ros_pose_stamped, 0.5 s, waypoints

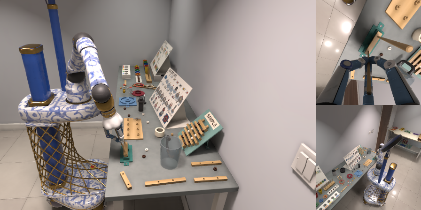R 338 -470 119, 25 9 -96, 97 3 26, 0, tips 0 -8 146, 7 4 146, -7 4 146. Base. Camera 384 -1266 701, 14 88 -45, 99 -13 5
pose: {position: {x: 0.3377, y: -0.4696, z: 0.1189}, orientation: {x: 0.685, y: 0.716, z: 0.121, w: 0.060}}
gripper: {position: 0.0002}
thumb: {thumb_x: 0.0000, thumb_y: -0.0076, thumb_z: 0.1460}
index: {index_x: 0.0071, index_y: 0.0045, index_z: 0.1460}
middle: {middle_x: -0.0072, middle_y: 0.0040, middle_z: 0.1458}
base: {forward: 0.0000, left: 0.0000, turn_left: 0.000}

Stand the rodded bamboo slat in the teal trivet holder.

pose: {position: {x: 0.3621, y: -0.4691, z: 0.1203}, orientation: {x: 0.696, y: 0.716, z: 0.009, w: -0.056}}
gripper: {position: 0.0049}
thumb: {thumb_x: 0.0000, thumb_y: 0.0064, thumb_z: 0.1380}
index: {index_x: -0.0116, index_y: -0.0052, index_z: 0.1324}
middle: {middle_x: 0.0099, middle_y: -0.0051, middle_z: 0.1339}
base: {forward: 0.0001, left: 0.0000, turn_left: 0.001}
